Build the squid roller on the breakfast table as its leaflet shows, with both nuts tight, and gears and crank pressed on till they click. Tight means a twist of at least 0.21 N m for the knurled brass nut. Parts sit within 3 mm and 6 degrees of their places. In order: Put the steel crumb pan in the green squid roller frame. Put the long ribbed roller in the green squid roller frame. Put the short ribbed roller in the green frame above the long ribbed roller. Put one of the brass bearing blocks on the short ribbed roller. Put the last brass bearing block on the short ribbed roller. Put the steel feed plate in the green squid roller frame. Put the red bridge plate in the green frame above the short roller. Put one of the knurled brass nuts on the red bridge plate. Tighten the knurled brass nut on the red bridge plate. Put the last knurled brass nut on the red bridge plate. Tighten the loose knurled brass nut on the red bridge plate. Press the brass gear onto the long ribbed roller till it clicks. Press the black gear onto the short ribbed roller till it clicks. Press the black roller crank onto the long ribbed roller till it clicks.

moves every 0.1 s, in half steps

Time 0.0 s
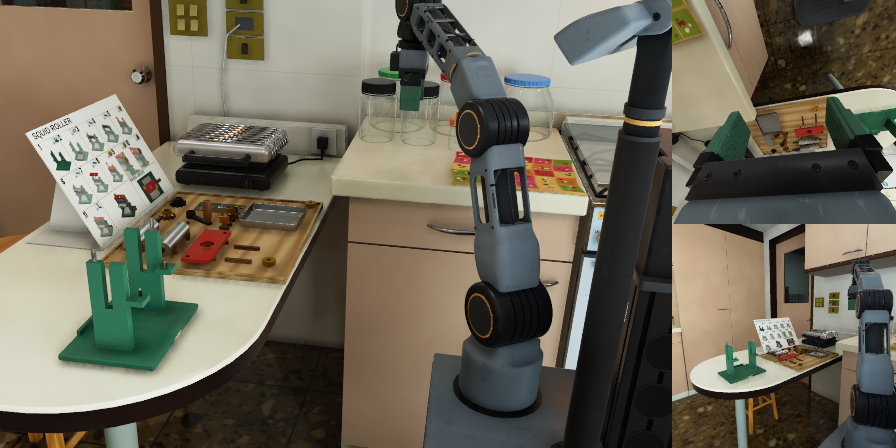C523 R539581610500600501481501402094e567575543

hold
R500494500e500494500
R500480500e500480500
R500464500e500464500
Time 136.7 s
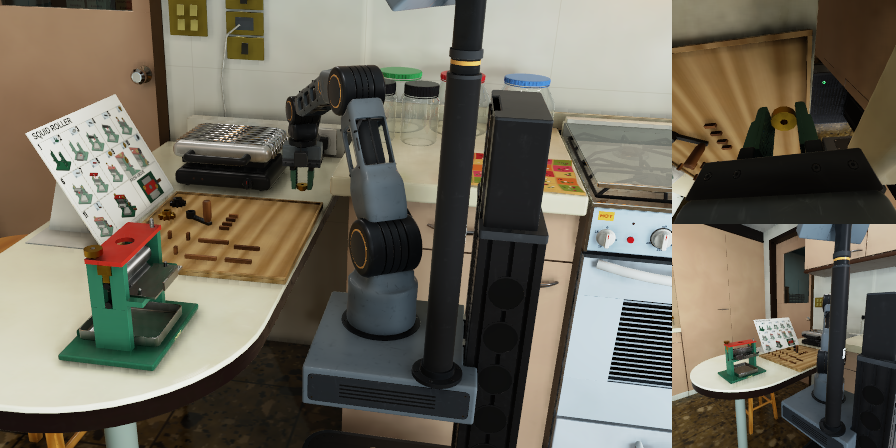C523 R479649674500600501600500495029e511571599

R450470400498466499500
R452470401499468502500
R452470401499468502500
R452470401497468500500
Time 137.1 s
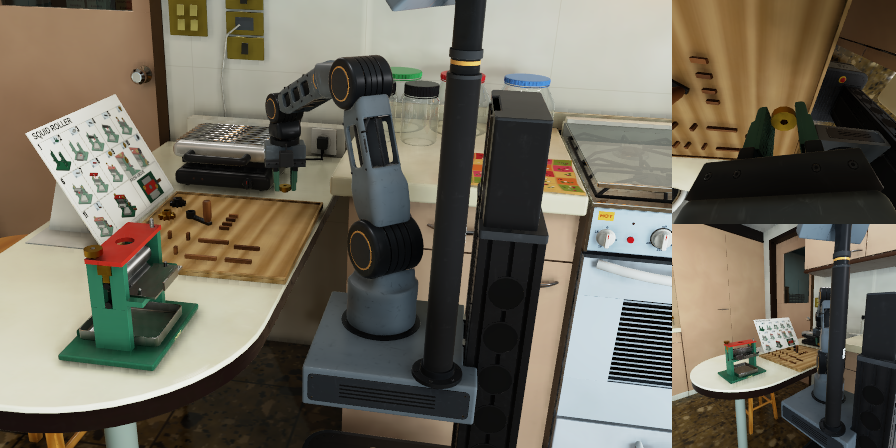C523 R470643653500600501598500519029e512565585

R450470400498466499500
R450470397498466499500
R450472400499468502500
R452472401499468502500
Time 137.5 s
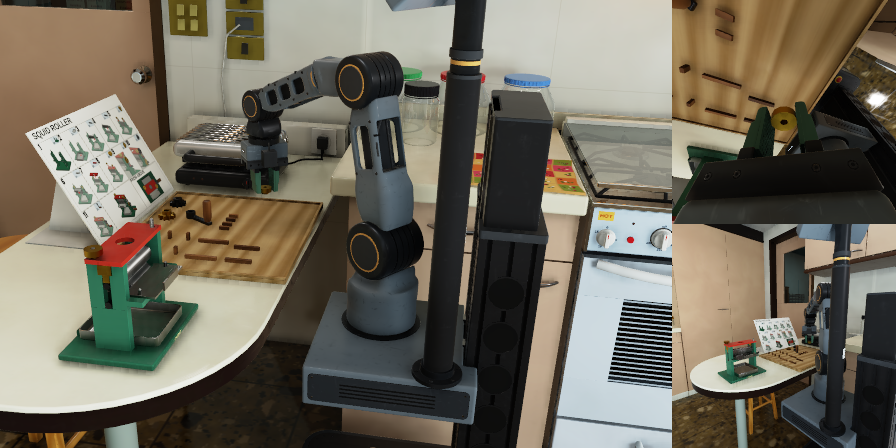C523 R460637631500600501591500541029e516562573

R452470401497468500500
R451470403498468499500
R451470403498468499500
R450470400499468502500
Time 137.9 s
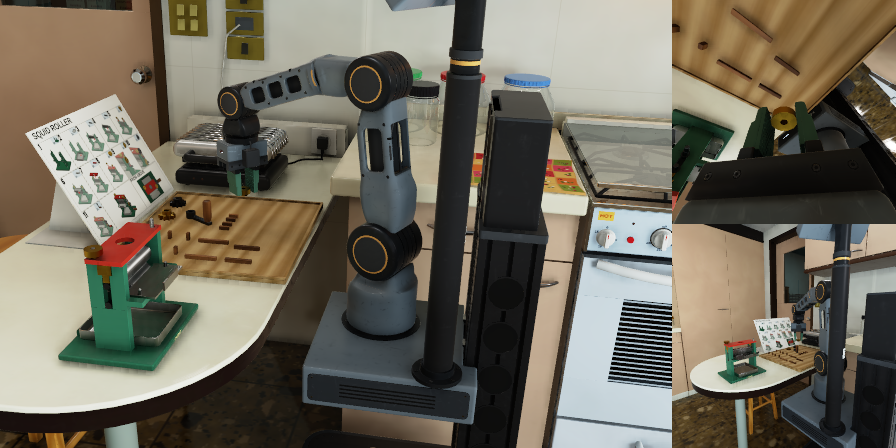C523 R450630611501600501579499561029e520561567

R450470400499468502500
R450470400499468502500
R449470401497468500500
R449470401497466500500
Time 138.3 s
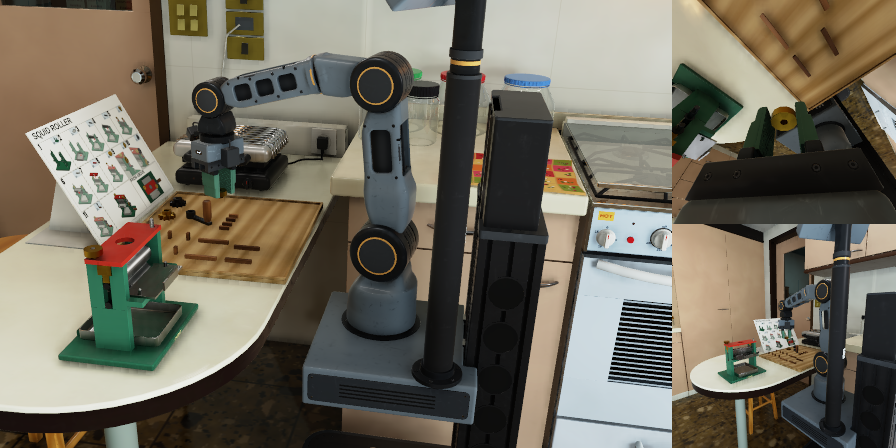C523 R441624590500600501563500578029e520561565

R449470401498468499500
R450470400500468500500
R449470399499468502500
R450472400497468500500
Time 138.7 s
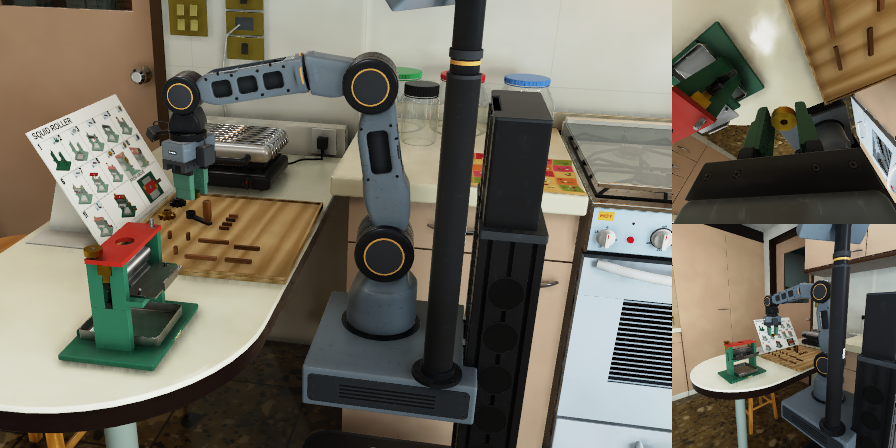C523 R432619571500600501545499589029e515561564

R449472401498468499500
R449476404500468500500
R455484411499470502500
R468506436497480500500
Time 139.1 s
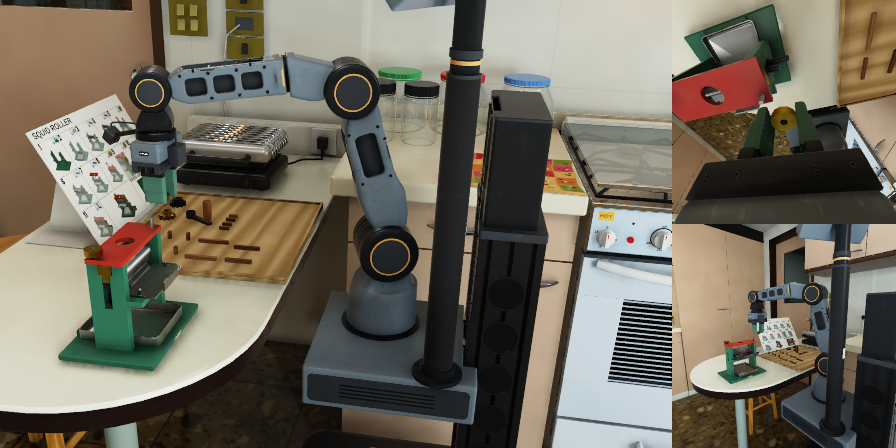C523 R421613549500600501521499598029e505563560

R482524464498488499500
R491524486
hold
hold
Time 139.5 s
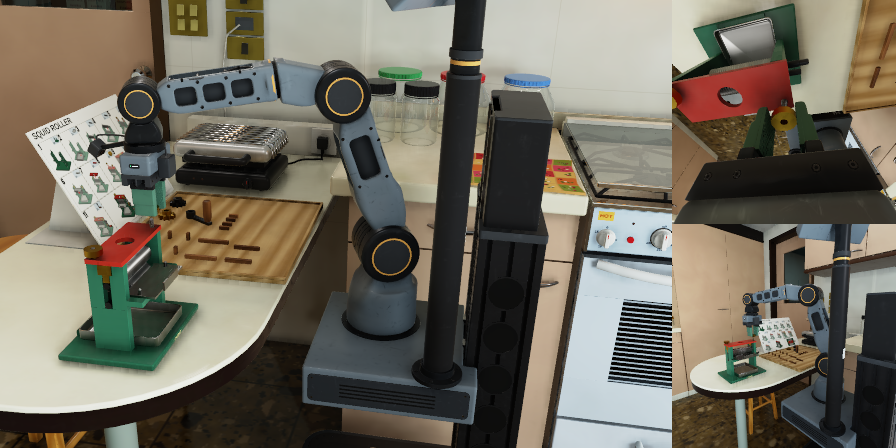C523 R419616544500600500516500599029e502564559

hold
R499502502
R499506502499500502500
R499510502
R499510502
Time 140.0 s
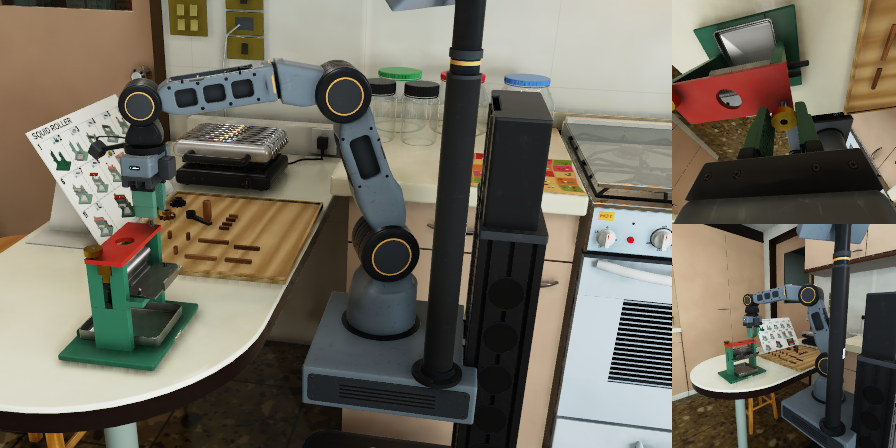C523 R419618544500600499516501599029e502564559

R499510502
R500510500
R500512500
R500512500
